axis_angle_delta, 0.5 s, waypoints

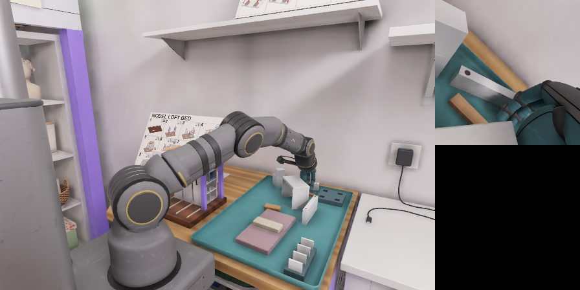R 682 -162 25, -1 0 -100, 99 -11 -1, 24, tips 13 21 104, 20 58 105, 6 58 105. Base. Camera -244 -393 438, 80 54 -26, 56 -83 -2

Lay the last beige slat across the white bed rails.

position: 0.0 0.0 -1.0; rotation: -0.30 -0.96 -0.02 0.1; gripper: 1.7; thumb: 0.0 0.4 0.0; index: 0.0 -0.5 0.0; middle: -0.1 -0.5 0.0
base: 0.0 0.0 0.0
